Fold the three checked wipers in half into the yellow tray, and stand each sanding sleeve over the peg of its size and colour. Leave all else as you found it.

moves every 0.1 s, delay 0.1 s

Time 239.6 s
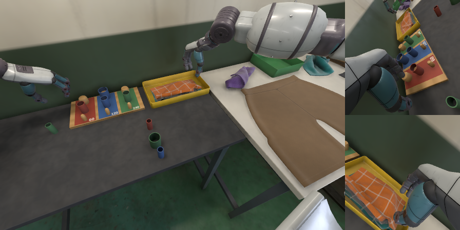C548 R526598413500600500447500585052t521522653i530594654m506594654e639538332 L376600364485597521418500442059t521482654i530403655m506402654e356554228 E468549

L464501474500496500500e490498472
L463501474500496500500e491497471
L463501473500497500500e492497473
L464502473499497500500
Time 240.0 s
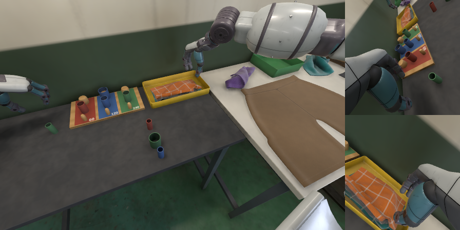C548 R526599413500600500447500585052t521522653i530594654m506594654e639538332 L361601352484597521421501438059t521482654i530403655m506402654e352553216 E468549

L464502474499496500500
L464502475500496500500
L464502474500496500500e495498476
L463502474500497500500e496496478
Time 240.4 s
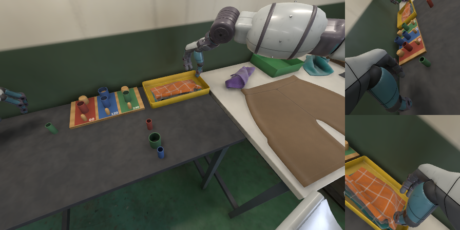C548 R526598413500600500447500585052t521522653i530594654m506594654e639538332 L345602341483597520425501434059t521482654i530403655m506402654e350553205 E468549

L463502474499497501500e497497479
L463503475499496501500e498498481
L464505476500496500500e498499482
L467506479500497500500
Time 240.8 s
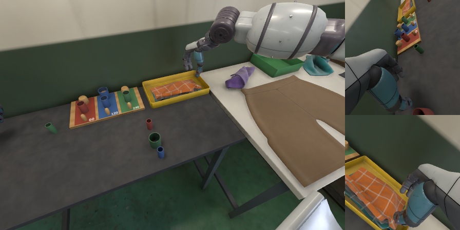C548 R526599413500600500447500585052t521522653i530594654m506594654e639538332 L329603330482597519429500430059t521482654i530403655m506402654e349552196 E468549

L472511481499498500500
L479511487
L486510492500499500500
L493505496
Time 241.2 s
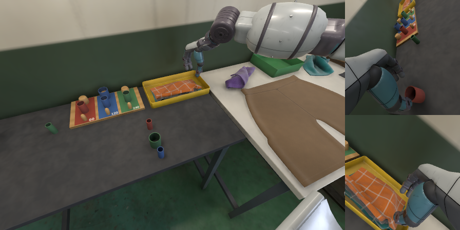C548 R526598413500600500447500585052t521522653i530594654m506594654e639538332 L320607323482597518430500429059t521482654i530403655m506402654e349554193 E468549

hold
hold
hold
L500504500
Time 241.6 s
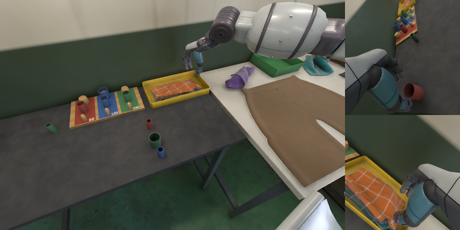C548 R526598413500600500447500585052t521522653i530594654m506594654e639538332 L319607323482597518430500428059t521482654i530403655m506402654e349554193 E468549

L500509500
L500514500
L500517500
L500519500
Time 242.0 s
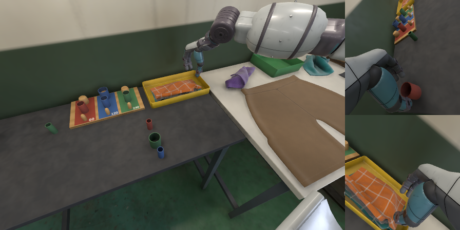C548 R526598413500600500447500585052t521522653i530594654m506594654e639538332 L319613323482597518430500428059t521482654i530403655m506402654e350556193 E468549

L501518500e501503500
L501514500
L500508500
L500505500
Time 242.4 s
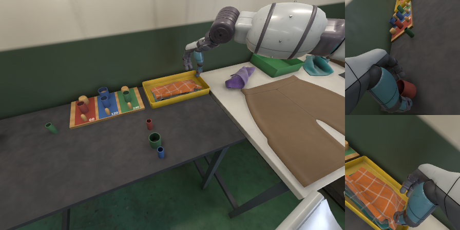C548 R526599413500600500447500585052t521522653i530594654m506594654e639539332 L320619323482597518430500428059t521482654i530403655m506402654e350558194 E468549

hold
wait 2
Lt500495500i500504500m500503500
Lt500493500i500505500m500505500
Li500505500
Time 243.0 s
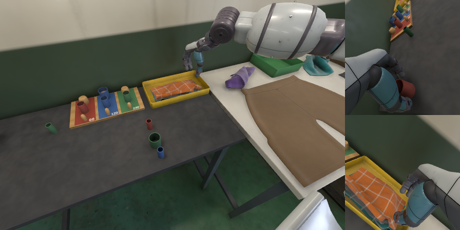C548 R526599413500600500447500585052t521522653i530594654m506594654e639538332 L319620323482597518430500428055t521480654i530405655m506404654e350558194 E468549

Lt500495500i500505500m500505500
Lt500496500i500505500m500505500
Lt500496500i500505500m500505500
Lt500495500i500505500m500505500
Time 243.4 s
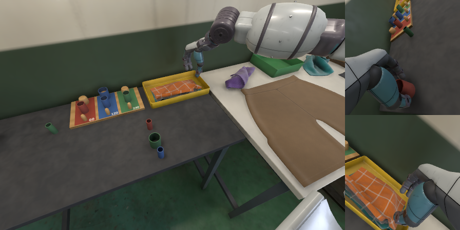C548 R526599413500600500447500585052t521522653i530594654m506594654e639538332 L319620323482597518430500428042t521473654i530411655m506410654e350558194 E468549

Lt500495500i500505500m500505500
Lt500500499i500505500m499500500
Lt500498500i500501500m500501500
Lt500494498i500502499m500502499
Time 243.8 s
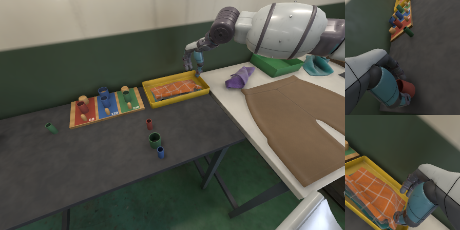C548 R526599413500600500447500585052t521522653i530594654m506594654e639538332 L319620323482597518430500428038t521472654i530416655m506412655e350558194 E468549

Lt500489498i500503499m500503499
Lt500491498
Li500504499
Lt500493499
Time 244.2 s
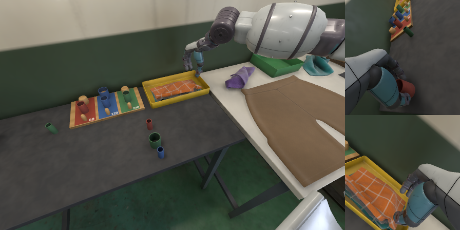C548 R526599413500600500447500585052t521522653i530594654m506594654e639538332 L319620323482597518430500428036t522470653i530415655m505412655e350558194 E468549

hold
hold
L500491500
L501482501
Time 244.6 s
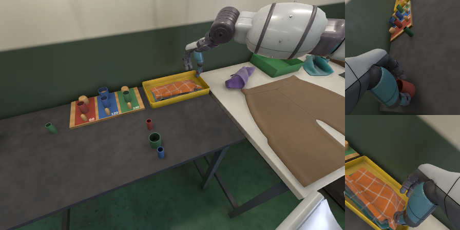C548 R526599413500600500447500585052t521522653i530594654m506594654e639538332 L320619323482597518430500428036t521470653i530416654m505412655e350558193 E468549

L506474504501502500500
L512473509501505500500
L521477516501507499500
L528483522500507499500e501496517
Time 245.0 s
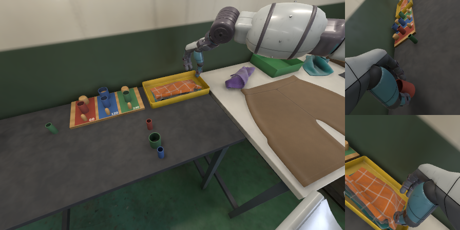C548 R526599413500600500447500585052t521522653i530594654m506594654e639539332 L325608327483596521426502433036t521470653i530416654m505412655e350555196 E468549

L532489525500506499500e501496519
L533492525500506500500e502498520
L533494525500505500500e503500521
L533495526501503499500e503499521
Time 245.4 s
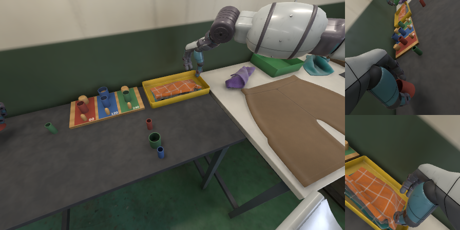C548 R526598413500600500447500585052t521522653i530594654m506594654e639538332 L339603338485597522420502440036t521470653i530416654m505412655e350554205 E468549

L533497527501502499500
L533498527500502500500
L532498527500503500500
L533498527500503500500
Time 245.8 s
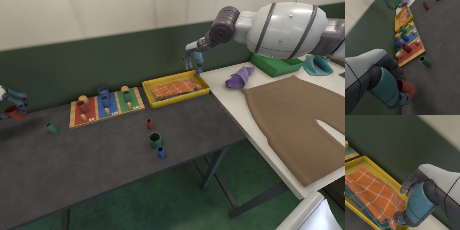C548 R526598413500600500447500585052t521522653i530594654m506594654e639538332 L353602349487597522418502442036t521470653i530416654m505412655e352555215 E468549

L533498527500502500500e507499525
L533498527501502500500e507498525
L532498527501503500500e508499526
L533499527500503500500e510501527
